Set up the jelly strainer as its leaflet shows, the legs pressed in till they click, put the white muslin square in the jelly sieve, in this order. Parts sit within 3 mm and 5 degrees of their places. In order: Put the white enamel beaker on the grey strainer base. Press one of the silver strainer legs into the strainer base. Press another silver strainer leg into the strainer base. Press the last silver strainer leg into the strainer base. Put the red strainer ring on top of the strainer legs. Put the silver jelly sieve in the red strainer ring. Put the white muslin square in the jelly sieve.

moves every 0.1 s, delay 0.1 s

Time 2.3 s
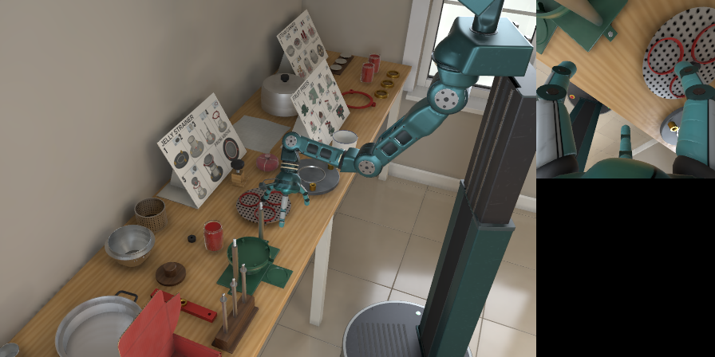C538 R518807604495600504515497599148t500416653i573542653m427542653e584748594

hold
R501495500500500502500t500505500i496498500m504498500
R501487500501500505500
R502483500502500510500t500504500i496498500m504498500
R502485500503500514500t500503500i497498500m503498500
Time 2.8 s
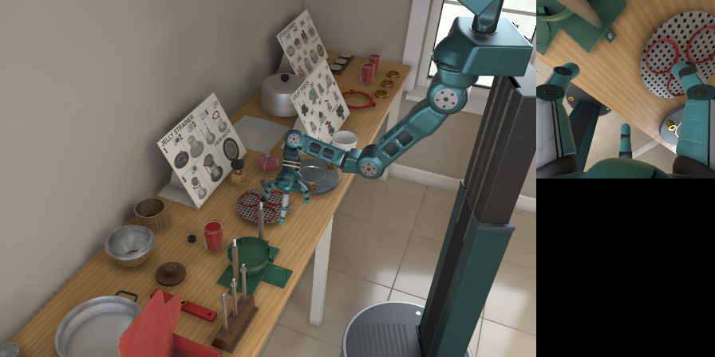C538 R518803604487599505515497599142t500421653i568540653m432540653e588751593

R503486500503500515500t500499500i499499500m501499500
R502484501503500514500t500507502i489494503m511494503
R500487501502500510500t500501500i499500500m501500500
R499494500t500505501i494496501m506496501
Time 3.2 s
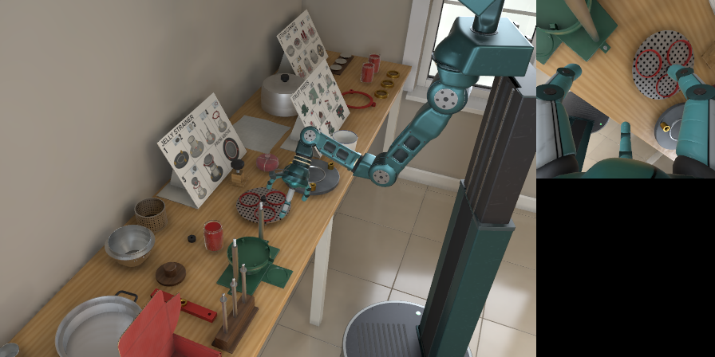C538 R518797605470595508516496599130t500425654i563536654m437536654e596755590

R499499500500500501500t500511501i485492501m515492501
Rt500502500i499499500m501499500
Rt500495498i508505498m492505498
Rt500492498 B500500498
